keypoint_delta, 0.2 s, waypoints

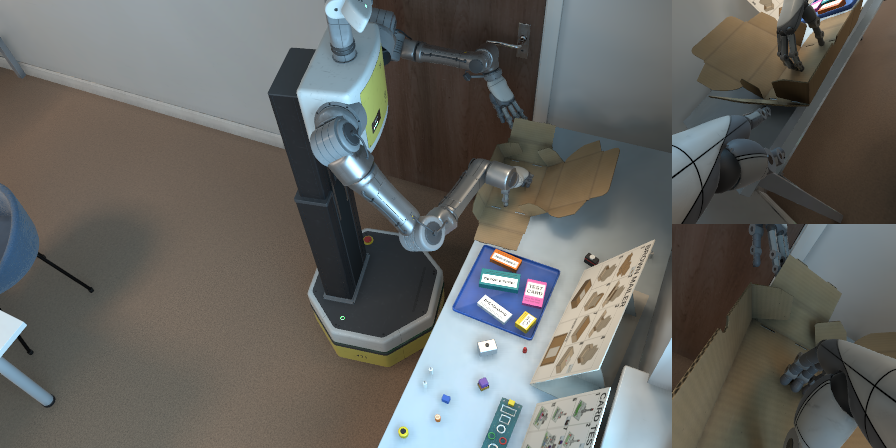R 324 1789 1420, 1 100 1, 64 -1 77, 85, tips 10 -2 133, 25 99 135, 6 99 134, -11 102 132. L 322 1760 1756, -4 100 6, -54 -7 84, 61, tips 26 -88 116, 38 -161 96, 6 -170 105, -25 -159 103. Base. Camera 2587, -12 79 60, 99 15 0

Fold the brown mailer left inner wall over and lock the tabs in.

R498514497502500505496500497t500505501i500501500m500501501r500500500 L500504503503500496500499504t500500501i498503504m500500499r500498499 B500500500
